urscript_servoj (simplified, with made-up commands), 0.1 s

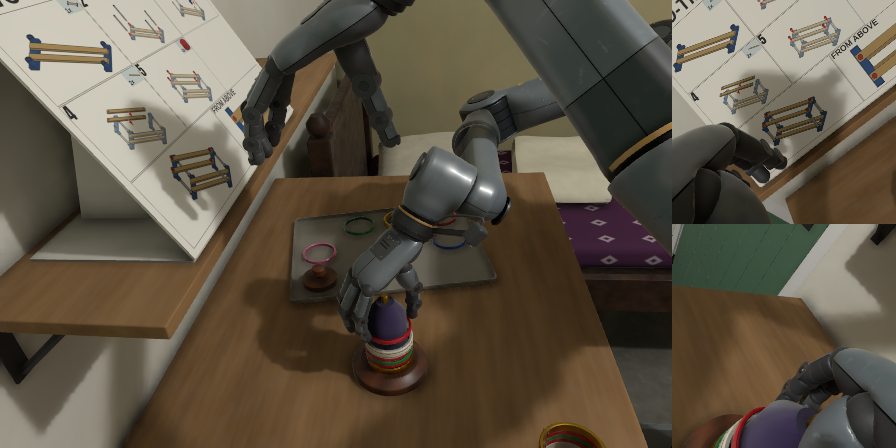R joints 66 23 -69 102 39 -74 59, 529 155 96, -1 1 -100, 84 54 0, 66, tips 17 5 124, 27 86 124, 6 88 125, -16 81 121. L joints 73 77 -27 110 82 -101 45, 557 265 432, 0 0 -100, -100 0 0, 96, tips 17 13 122, 29 -106 123, 6 -107 125, -18 -107 121. Torso joints 590. Camera 452 714 617, 20 -83 -53, -98 -16 -11
right: servoj([1.1508, 0.3979, -1.2004, 1.7835, 0.6761, -1.2842, 1.0253])
right: rq_move(81)
right: set_thumb([0.017, 0.005, 0.124])
right: set_index([0.027, 0.086, 0.124])
right: set_middle([0.006, 0.088, 0.125])
right: set_ring([-0.016, 0.081, 0.121])
left: servoj([1.2695, 1.3449, -0.4691, 1.9122, 1.4234, -1.7555, 0.7939])
left: rq_move(0)
left: set_thumb([0.017, 0.013, 0.122])
left: set_index([0.029, -0.106, 0.123])
left: set_middle([0.006, -0.107, 0.125])
left: set_ring([-0.018, -0.107, 0.121])
set_torso([0.590])

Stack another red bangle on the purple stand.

right: servoj([1.1374, 0.3942, -1.2130, 1.7746, 0.6580, -1.2695, 1.0283])
right: rq_move(91)
right: set_thumb([0.017, 0.007, 0.123])
right: set_index([0.027, 0.083, 0.125])
right: set_middle([0.006, 0.087, 0.125])
